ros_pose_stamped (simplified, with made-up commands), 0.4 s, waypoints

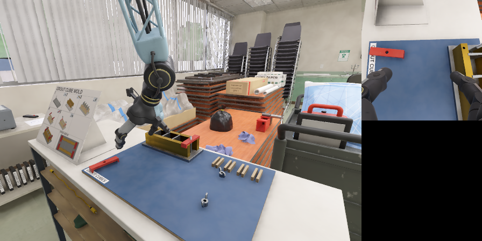R 620 182 973, -2 54 -84, 100 8 3, 112, tips 0 -69 176, 30 124 157, 0 66 178, -30 123 158. Camera 338 -356 1220, 65 70 -31, 73 -68 -2
pose: {position: {x: 0.6197, y: 0.1818, z: 0.9726}, orientation: {x: -0.646, y: -0.709, z: -0.204, w: 0.197}}
gripper: {position: 0.1118}
thumb: {thumb_x: 0.0000, thumb_y: -0.0690, thumb_z: 0.1760}
index: {index_x: 0.0303, index_y: 0.1243, index_z: 0.1573}
middle: {middle_x: 0.0000, middle_y: 0.0661, middle_z: 0.1783}
ring: {ring_x: -0.0303, ring_y: 0.1235, ring_z: 0.1582}

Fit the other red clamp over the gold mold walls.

pose: {position: {x: 0.5130, y: 0.2412, z: 0.9232}, orientation: {x: -0.664, y: -0.692, z: -0.204, w: 0.199}}
gripper: {position: 0.1116}
thumb: {thumb_x: 0.0000, thumb_y: -0.0688, thumb_z: 0.1760}
index: {index_x: 0.0303, index_y: 0.1254, index_z: 0.1568}
middle: {middle_x: 0.0000, middle_y: 0.0662, middle_z: 0.1783}
ring: {ring_x: -0.0303, ring_y: 0.1252, ring_z: 0.1567}
